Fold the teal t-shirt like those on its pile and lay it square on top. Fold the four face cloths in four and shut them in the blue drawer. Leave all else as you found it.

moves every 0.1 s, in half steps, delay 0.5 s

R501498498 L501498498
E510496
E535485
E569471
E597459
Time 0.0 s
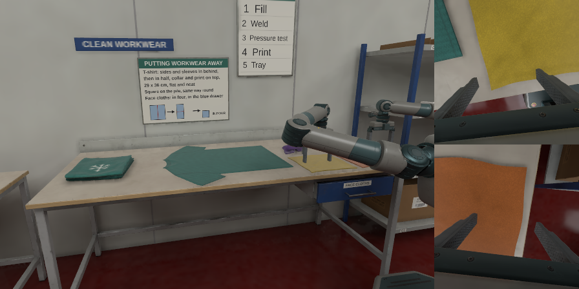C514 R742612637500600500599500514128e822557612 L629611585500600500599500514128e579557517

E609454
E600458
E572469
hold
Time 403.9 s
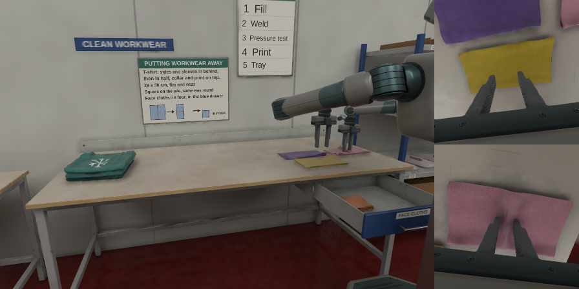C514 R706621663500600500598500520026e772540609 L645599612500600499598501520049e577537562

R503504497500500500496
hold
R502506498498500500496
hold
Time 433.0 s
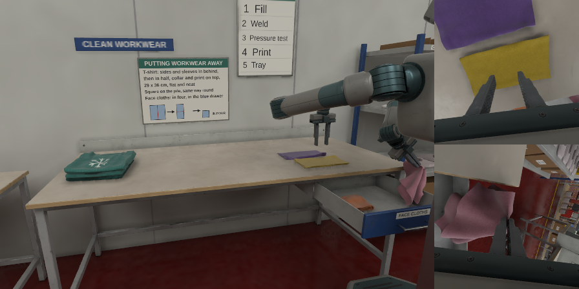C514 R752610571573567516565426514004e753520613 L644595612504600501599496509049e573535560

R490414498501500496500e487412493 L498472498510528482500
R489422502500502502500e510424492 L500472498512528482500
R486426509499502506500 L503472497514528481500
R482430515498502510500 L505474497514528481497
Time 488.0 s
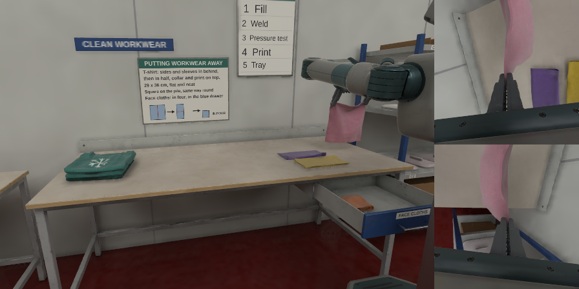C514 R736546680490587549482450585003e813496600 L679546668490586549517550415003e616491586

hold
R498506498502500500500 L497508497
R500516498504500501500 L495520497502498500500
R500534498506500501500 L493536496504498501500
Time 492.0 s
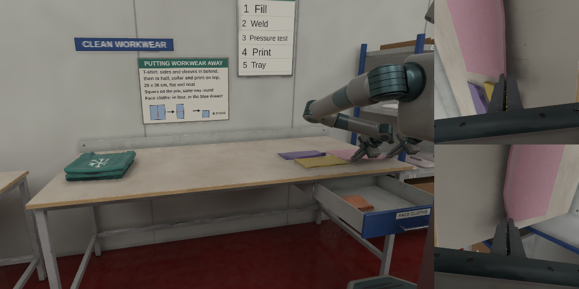C514 R749618622486572568486430570003e838541573 L690618610486572568515569429003e620544582

R500498500
hold
hold
hold
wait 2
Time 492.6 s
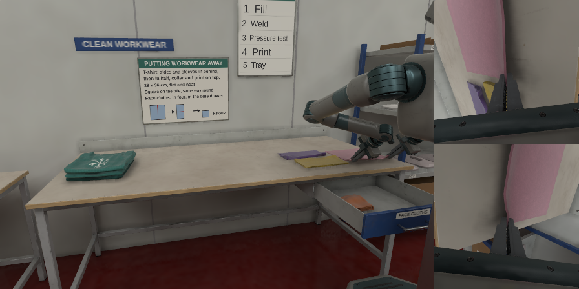C514 R749618622486572568486430570003e838541573 L690618610486572568515569430003e621544582

R498498498500500498510 L498498498500500500510
R498498498500500498506 L500498498500500500506
R498496498500500498503 L500496500500500500505
hold
R498496498500498500505
L498496498
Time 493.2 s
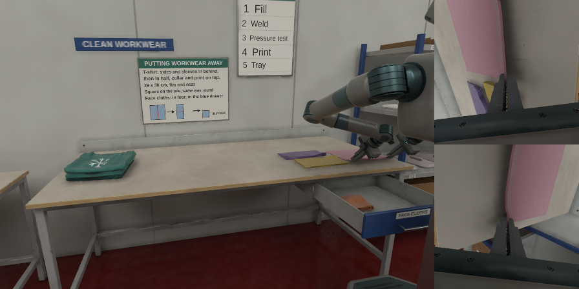C514 R749618622486572568486430570013e838541573 L690618610486572568515569430011e621544582

hold
hold
L498498498500500500503
hold
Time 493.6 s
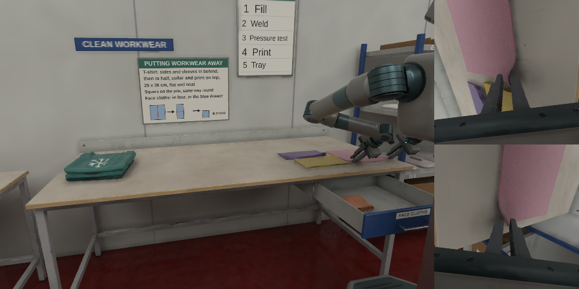C514 R749618622486572568485431570018e838541573 L690618610486572568515569430016e621544582

hold
hold
hold
R501490488498502500500 L501492488
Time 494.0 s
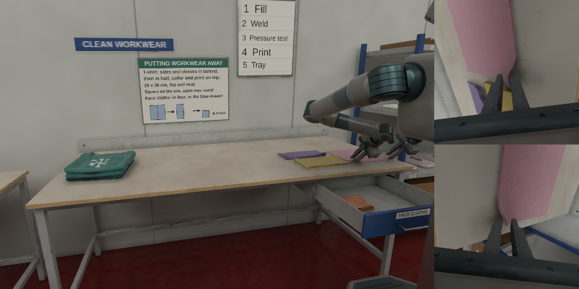C514 R749618622486572568485431570018e838541573 L690617610486572568515569430019e621544582

R503482478496502499503 L502484480496500499500
R504470472492502498500e505476505 L506472473493502496500
R504462472488500497506 L506462475487500495506
R500454480479500495500 L504454480479500495500
R497448487469500491505 L503448488471500494505
R491446496463500490500 L502448498465500492500
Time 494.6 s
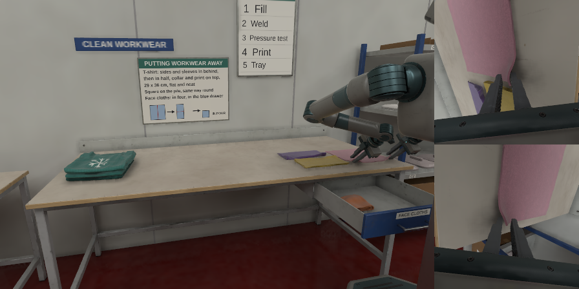C514 R749617621486573567485431571019e839541573 L690617608486572567515569429019e621544582

R485450503461500491505 L499450506461500491505
R479452520461500491500 L499452524461500491500e466444505
R473454539461500491506 L495454544461500491506e469446503
R469458559461500491500 L494460564461500490500e477452503
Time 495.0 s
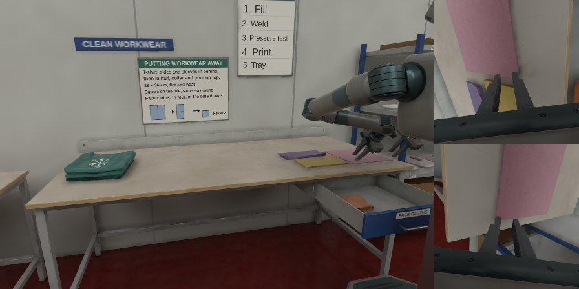C514 R750610617488580559484440578030e839534575 L691610605488580559516560422030e618539583

R465466568461500491500 L494468574463500490500
R464478570465500492500 L493478578466500488500
R467488568469500493500 L492488576469500491500
R469498567473500494500 L492498574473500492500
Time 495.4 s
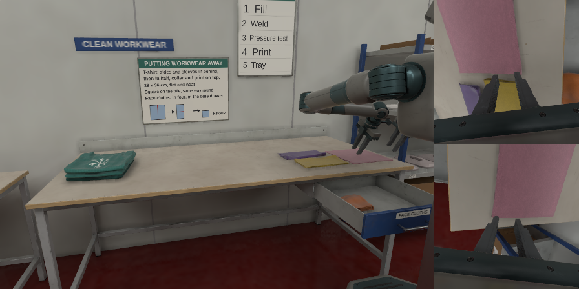C514 R747602621492591540481459589041e835524583 L691602609491592539518540410041e613530584

R471506567477500495503 L491506572477500493503
R474512564479500495500 L491514568481500494500
R477516558482500496500 L493518560483500494500
R482516545486500497500 L494516548486500497500
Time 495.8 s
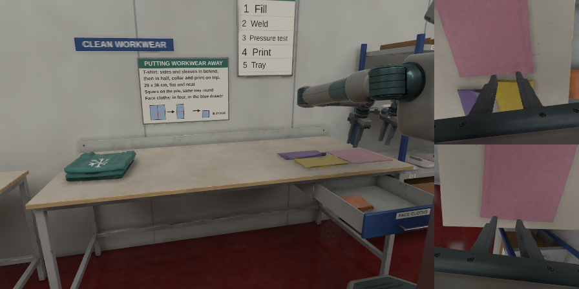C514 R742598633496598519480481596041e824519593 L690598622496598518520519404041e612525584

R487512532490500498500e454502523 L495514534490500498500
R492506519e468500516 L496508520
hold
hold
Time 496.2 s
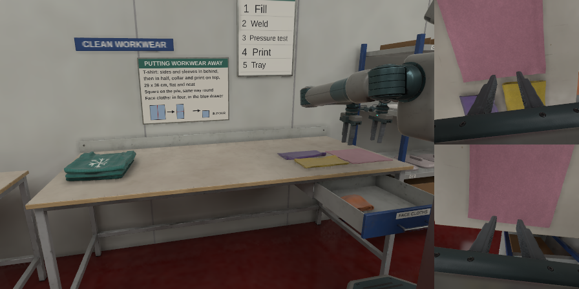C514 R737600644499600505479495598044e812519600 L689600634499600505520505402044e617526586

hold
hold
R501508496 L498508498
R501520494 L499518494
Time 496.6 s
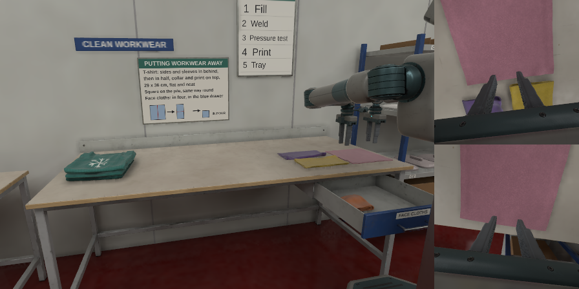C514 R736602649500600500479500598044e807519603 L689602639500600500520500402044e621527587

R504542491500502498500 L500540492
R505560489 L502558490
R502572490 L502572492e512538492
R501574494 L501574494
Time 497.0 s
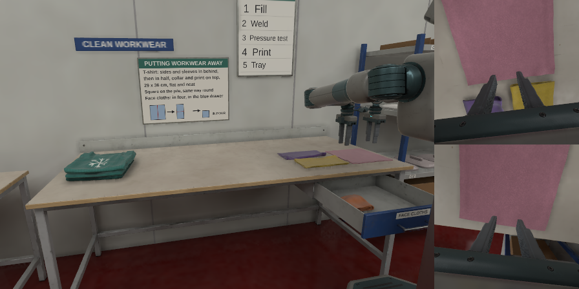C514 R736602649500600500479500598044e807520603 L689602639500600500520500402044e621527587

R501560496 L499560496
R501544496 L499544496
R499522496 L498522498
hold
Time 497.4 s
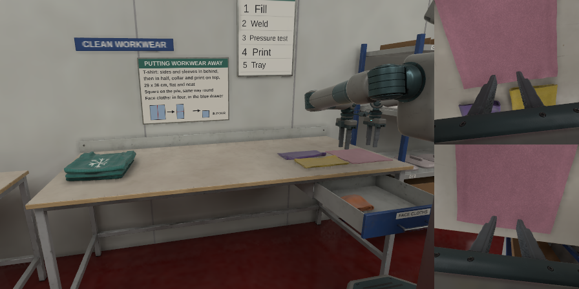C514 R737611648501600500480500598044e806524603 L689611638500600500520500402044e622533586

hold
hold
hold
R498502498 L499500496
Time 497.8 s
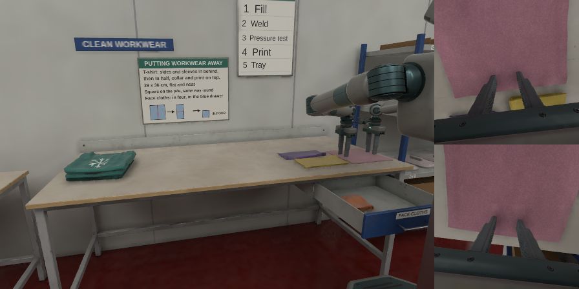C514 R737620647501600500480500598044e805529602 L689620638500600500520500402044e624537585

R498504498 L499502496
R498506498 L498506498
R498506498 L498506498
L498506498
L498506498
hold
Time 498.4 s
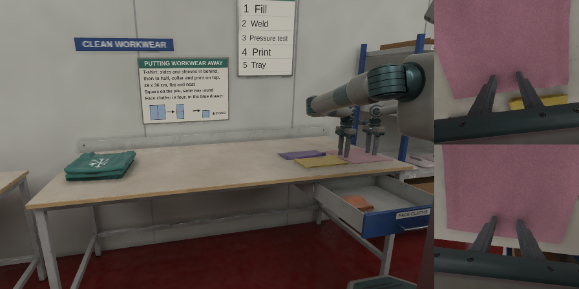C514 R737621647501600500480500598044e805530602 L689621638500600500520500402044e624537585

R500504498500500500496 L498506498500500500496
hold
R500504498500500500497 L498504498500500500497
hold
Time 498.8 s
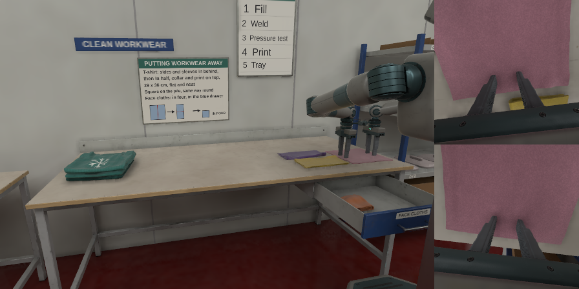C514 R737621647501600500480500598044e805530602 L689621638500600500520500402044e624538585

R498506498500500500496 L498504498500500500496
R498504498
R498504498500500500497 L498504498500500500497
hold
